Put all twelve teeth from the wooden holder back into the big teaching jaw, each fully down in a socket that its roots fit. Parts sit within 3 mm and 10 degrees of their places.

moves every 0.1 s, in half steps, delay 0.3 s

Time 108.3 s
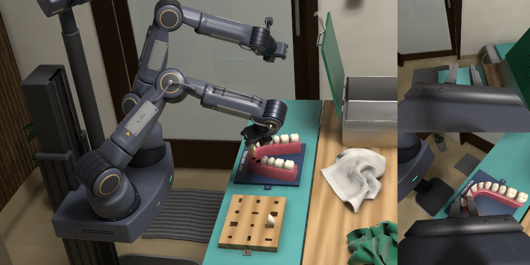C531 R511768668470576558589500546016e456699652 L548739763535564568589500454027e455669720

R497504497
hold
hold
hold
hold
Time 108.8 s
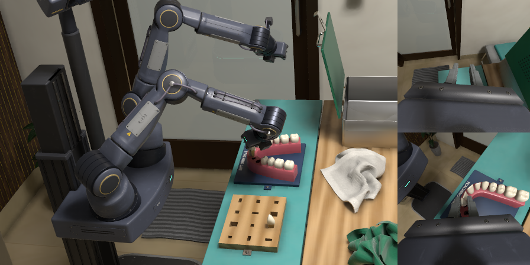C531 R512772670472574561591500541016e456701653 L548739763535564568589500454027e455669720

R499508498500498500500
R500518500501496502500
R498526501
R497530499
R497528497
R497526497e507520508
R497518499e506518508
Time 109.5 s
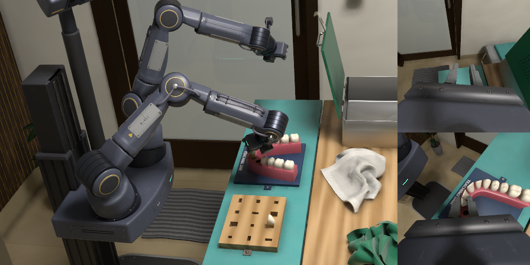C531 R512776671470574561590501543016e458704653 L548739763535565568589500454027e455669720

R498508501502500499510e504512505
R497504499500500500508
hold
hold
hold
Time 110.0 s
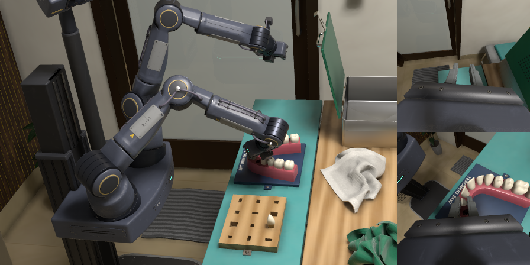C531 R512781670471573561590501543016e460707654 L548739763535564568589500454027e455669720

hold
hold
hold
hold
hold
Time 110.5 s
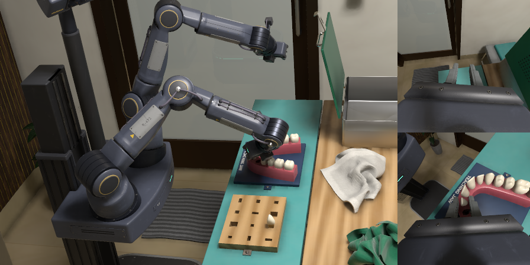C531 R512782670471574561590501543024e460708654 L548739763535564568589500454027e455669720

hold
hold
hold
R499484498 L495498487500506500513
R497466499 L493500473500512500500
R492446497502504499500 L491502456502518499500
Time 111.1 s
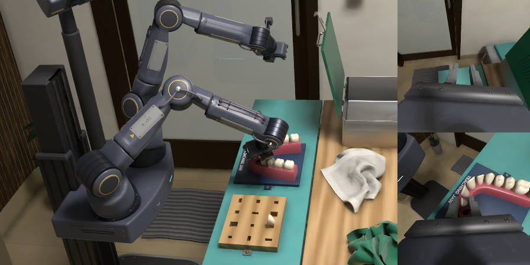C531 R512782671471574561590501543024e460708654 L548739763535564568589500454027e455669720

R483432490502510499500 L489506442502526499500
R460428477504516500500 L487508425500534500500
R439432467505522502500 L484510418500538500500
R425440459505524502500 L484510414500540500500
R421448455505526502500 L484510414500540500500
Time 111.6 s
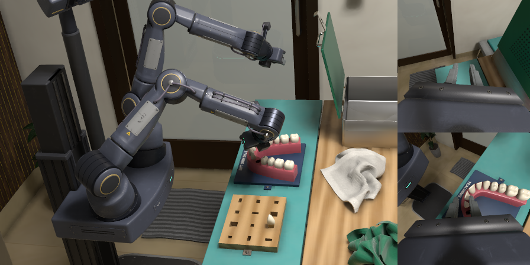C531 R510770669474573563592500538024e456701654 L546740753546564562580500440027e450667721

R418454454504526500500 L484512414498540501500
R416458452504524500500 L484512414498540501500
R413460451505524502500 L484510414500540500500
R416464452505524502500 L485510415500540500500
R416466452504524500500 L485512415500538500500
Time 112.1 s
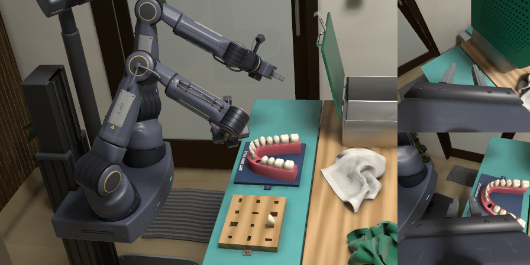C531 R490755658489570571599500515024e437682652 L543743730565564541553500415040e441665726

R414466453504524500500e411464478 L484512414499540498500
R424470458504522500500e422474484 L482510414499540498500
R435476464504518500500e435484490 L483512416498540501500
R452484472502512499500e453490496 L485512415498540501500
R468490481500508500500 L485512415500540500500
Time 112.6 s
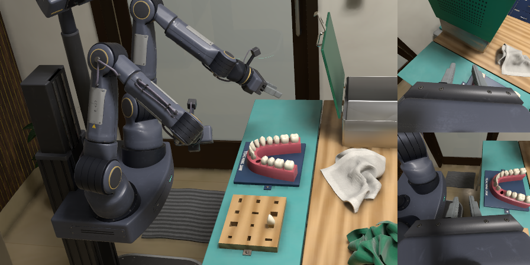C531 R468746646506566575600500493024e415669645 L539747707576564515519500402040e438665728

R484494492 L485512415500540500500
L483514416500540500500
R497498499500500500500 L484514418500538500500
L483512416500540500500
L483512416500540500500
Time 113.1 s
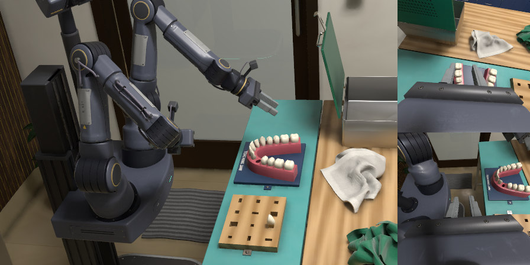C531 R459743641513564576599500484024e403667644 L535750684575564487482500402040e439665727

L483512416498540501500
L483512416498540501500
L483514416500540500500
L484512418499540498500
L484512418499540498500
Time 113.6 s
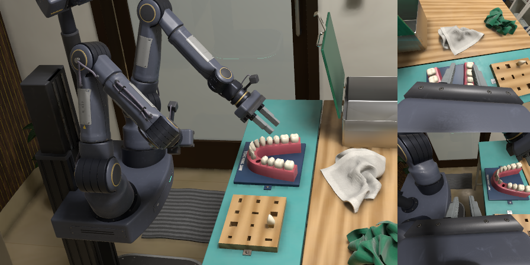C531 R459743640513564576599500483024e403667644 L531754662565564460448500415040e445665722

R498500501 L484512418500538500500
L483514416500540500500e548522476
L483514416498540501500e552528479
L484516420498538501500
L484516418500540500500
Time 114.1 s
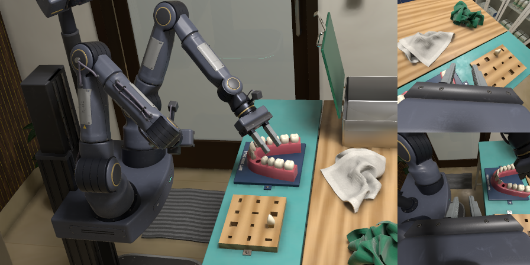C531 R459743640513564576599500483024e403667644 L527759639547565440421500439040e457670719

L483516416499540498500
L483518416499540498500
L483518421500538500500
L483520421500540500500
L484522418498540501500
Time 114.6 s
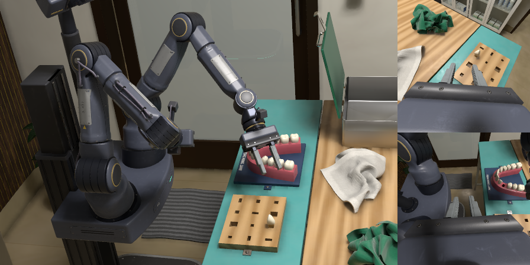C531 R459743640513564576599500483024e403667644 L523764617522564427404500472040e470678710

L485526422498538501500
L484532424500538500500
L487540443500532500500
L490550459500526500500
L496548480497514499500
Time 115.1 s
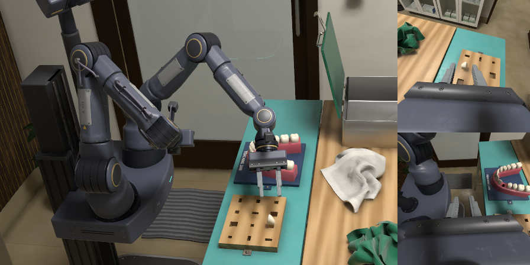C531 R459743640513564576599500483024e403667644 L519770595493564424400500508040e481690694

L498544494
L498530501
L496518502
hold
L501502502
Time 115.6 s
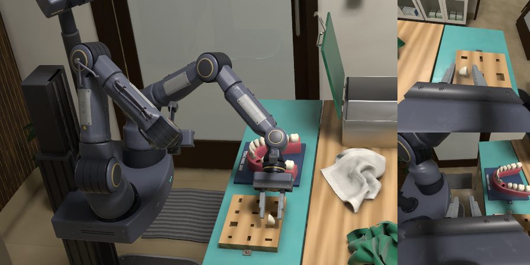C531 R459743640513564576599500483024e403667644 L518783588481564425403500524040e488703684

hold
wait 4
R499500503 L497498503
hold
hold
hold
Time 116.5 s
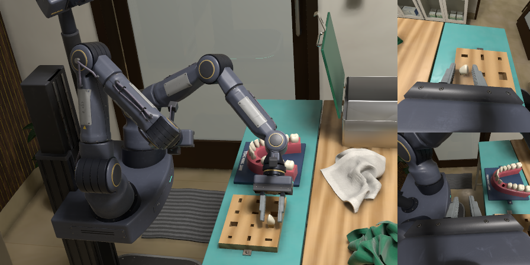C531 R459743640513564576599500483024e403667644 L518784588482564425403500524040e488705684

L496498502
L494498502502500499480
hold
hold
L499498503
hold
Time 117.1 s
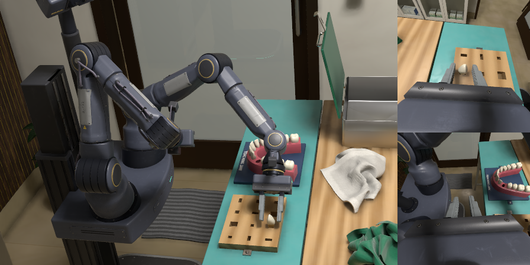C531 R459743641513564576599500483024e403667644 L517784588482564426403500524040e488704684

hold
hold
hold
hold
hold
L498496501
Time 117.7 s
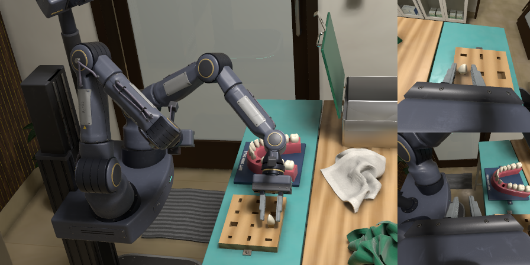C531 R459743640513564576599500483024e403667644 L517784588482564426403500524027e488704684

L498484501500500500496
L498466501
L499444503500494500500
L498430512500488500500
L498430538500476500500
L499442567500466500500
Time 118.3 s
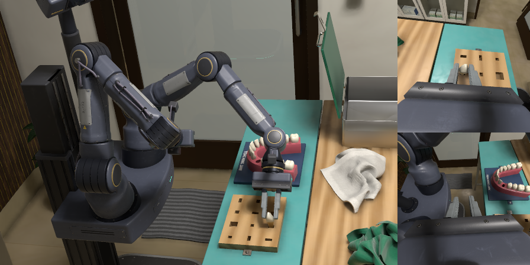C531 R459743640513564576599500483024e403667644 L517781588482564426403500524023e487702685

L498462590500462500500
L497482598500462500500
L500494600500462500500
L500498600500462500500
L498500600500462500500
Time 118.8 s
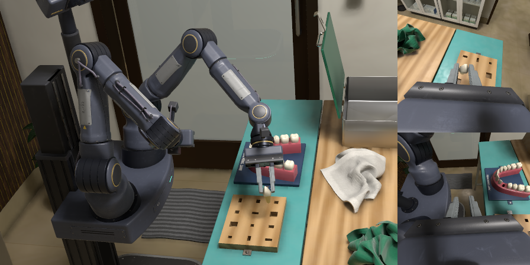C531 R459743641513564576599500484024e403667644 L517766601500564423400500500023e477685698

L497500598500462500500
L496500601500462500500
L497500603500462500500
L498500600501462502500
L499502598503462501500
